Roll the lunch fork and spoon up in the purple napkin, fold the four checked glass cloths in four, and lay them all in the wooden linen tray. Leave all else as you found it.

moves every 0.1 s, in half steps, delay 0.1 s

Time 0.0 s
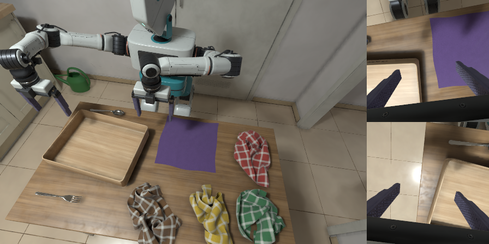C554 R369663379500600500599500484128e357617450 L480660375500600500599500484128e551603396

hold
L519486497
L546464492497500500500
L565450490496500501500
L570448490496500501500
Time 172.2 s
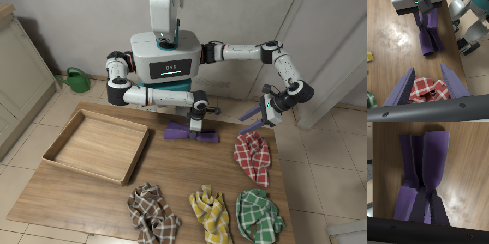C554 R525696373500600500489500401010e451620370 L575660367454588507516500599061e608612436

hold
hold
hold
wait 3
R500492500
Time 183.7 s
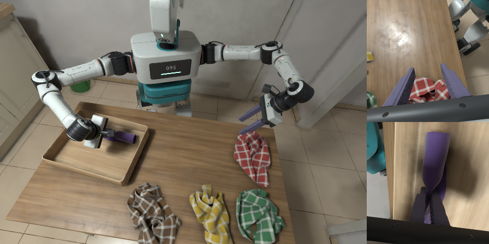C554 R426692372509583555478555420010e371634392 L575660366454588507516500599061e608613436

hold
hold
hold
hold
R500498503500500500506
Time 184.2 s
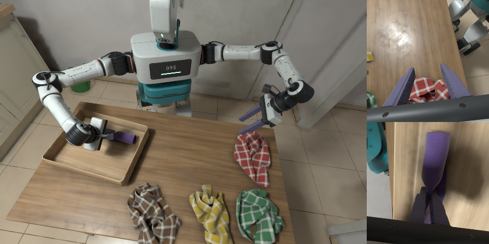C554 R426692372509582556478557421010e372634392 L575660366454588507516500599061e608613436

R501496504502500499512
R502496506
R502496506500500500508
R501496504
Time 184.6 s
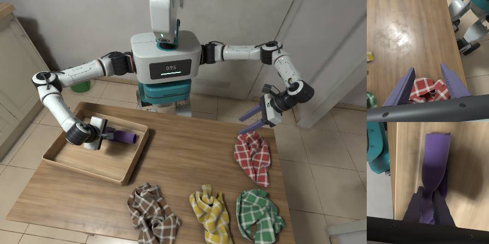C554 R426691373509582557478557421022e372634392 L575660366454588507516500599061e608613436

R501496504500500500506
R501496504
R501496504
R501498504
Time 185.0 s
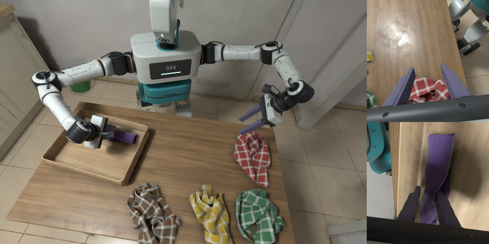C554 R427690374509582557478557421034e371634392 L575660366454588507516500599061e608613436

hold
hold
hold
R499492493
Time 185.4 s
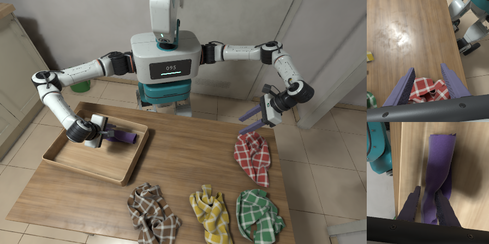C554 R427690375509582557478557421034e371634393 L575660366454588507516500599061e608613436

R498484488
R498480488
R498480488
R500482487
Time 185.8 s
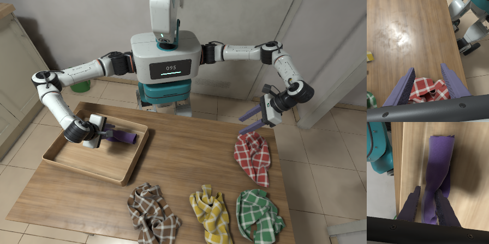C554 R426687373509582557478557421034e372633392 L575660366454588507516500599061e608613436

R497482487
R497482487
R498482488
R498482488
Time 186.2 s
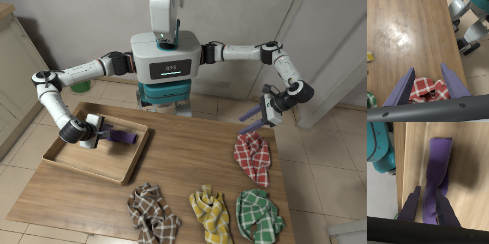C554 R426683370509582557478557421034e374632390 L575660366454588507516500599061e608613436

R498480486497500500500
R500472484484500503500
R500462484473500505500
R501456486468500506500
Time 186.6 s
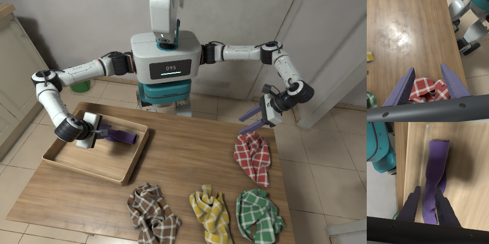C554 R426677366508586550478550417034e373629391 L575660366454588507516500599061e608613436

R501456483467500507500
R501454483467500507500
R503454485468500506500e493476516
R503454485467500504500
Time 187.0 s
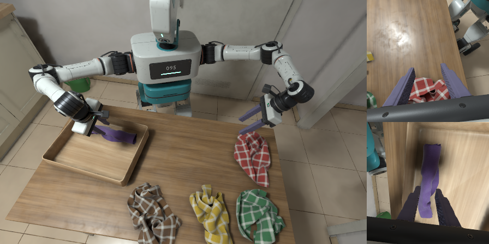C554 R426667363504596526476526407034e372625394 L575660366454588507516500599061e608613436

R501458483470500505500
R501474489481500503500
hold
R500500500
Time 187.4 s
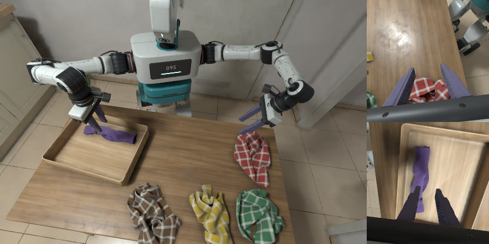C554 R427659360501600508475508403034e371622396 L575660367454588507516500599061e608613436

hold
hold
B500500504
B500500512
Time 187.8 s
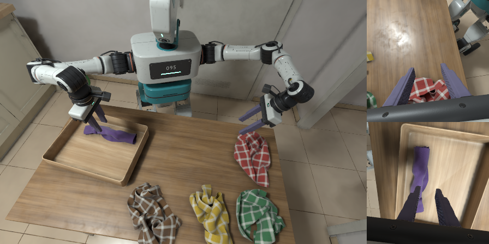C554 R427660360501600508476509403034e371622396 L575660367454588507515500599061e608613436

B500500521
B500500529
R502500499 L501500502 B500500537
B500500544
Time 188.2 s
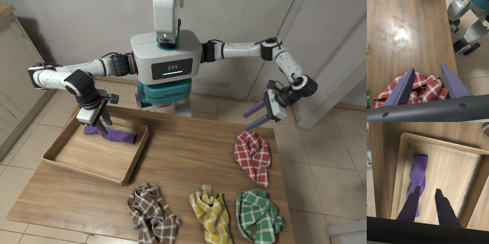C554 R437660355501600509484509402034e378622386 L583660375453588503507500600061e610613447

B500500551
B500500557
L501500502 B500500563
B500500568
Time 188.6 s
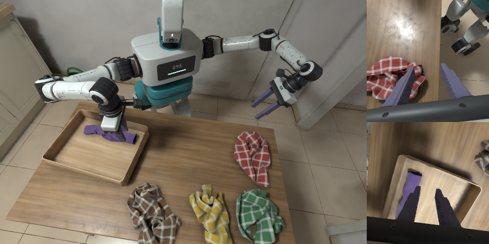C554 R457660348499600509502509400034e394622369 L599660394454588495489500599061e612613469

R503498500 B500500572
B500500575
B500500578
B500500580
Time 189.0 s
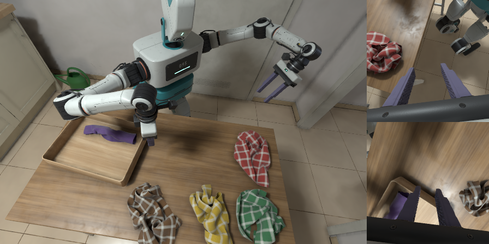C554 R487659345497600508524509403034e421622350 L613660422456588484466500594061e609613499

B500500580
B500500580
B500500579
B500500577
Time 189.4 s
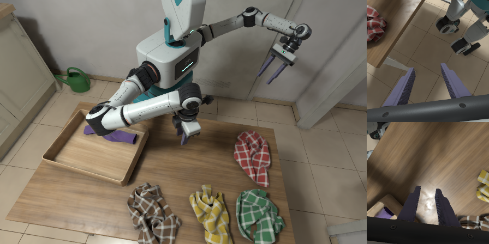C554 R517659349495600507547509412034e452622338 L621660455461588474444500583061e598613528

B500500574
B500500571
B500500566
B500500561
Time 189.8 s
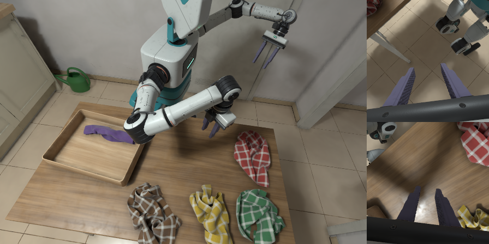C554 R543659359493600506566509425034e482622334 L621660485468588466427500569061e583613552

B500500555
R499502498 B500500549
B500500541
R499500498 B500500534
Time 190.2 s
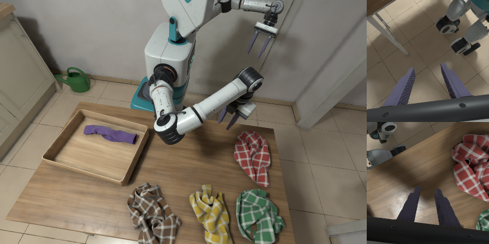C554 R559660369493600505576509436034e502622335 L617660506474588461418500557061e569613566

L502500499 B500500526
B500500518
R499500498 L500500497 B500500509
B503500502
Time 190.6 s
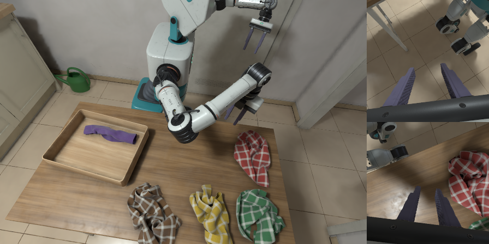C554 R565660374493600505580509441034e510622336 L615660513476588460415500552061e563613570

B512500500
B524500500
B537500500
B547500500
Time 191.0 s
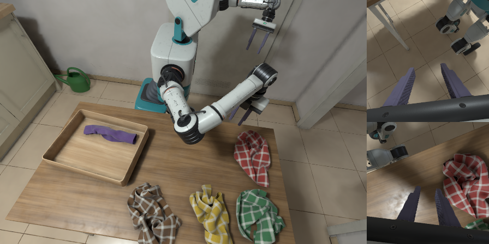C554 R574659372493600505580508440034e520622335 L624660512476588460415500552061e573613569

B555500501
B560500501
B562500501
B561500500
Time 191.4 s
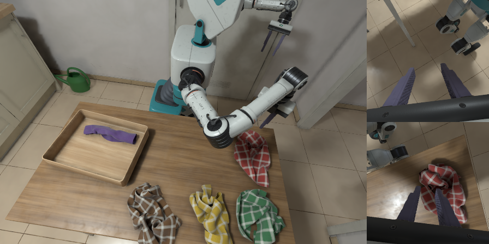C554 R600660369493600505580509441034e546622332 L650660509476588460414500552061e599613566

B558500500
B552500500
B544500501
B534500501
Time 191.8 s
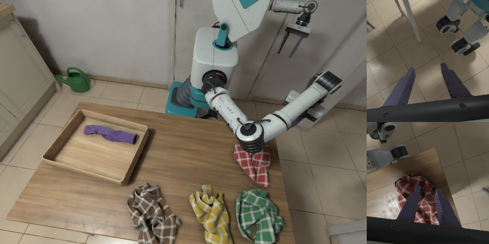C554 R624660367492600505580509441034e569622329 L674660506476588460414500552061e622613563

B523500500
B510500500
B502500497
B499500492
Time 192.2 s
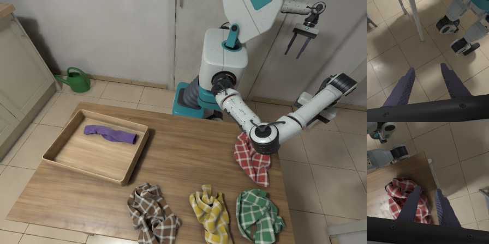C554 R629660366492600505580509441034e575622328 L680660505476588460415500552061e628613562

B499500485
B500500479
L500500497 B501500472
R499500498 B501500465
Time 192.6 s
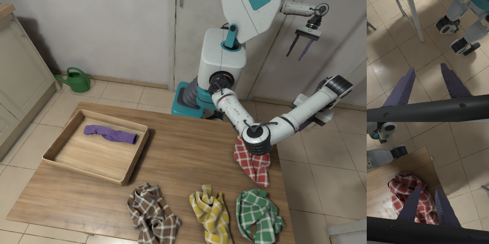C554 R623659361493600505576509436034e566622327 L682660497473588462418500557061e634613557

B500500459
B500500454
B500500449
B500500444
